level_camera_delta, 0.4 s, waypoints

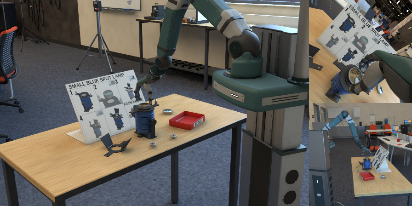R -60 563 1753, -1 100 1, -70 -2 71, 71, tips 15 4 124, 21 90 125, 4 90 125. Base. Camera 745, -1 31 95, 100 2 0

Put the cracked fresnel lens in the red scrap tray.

R501522506499500499491t500504500i500496500m500498501 B500500500
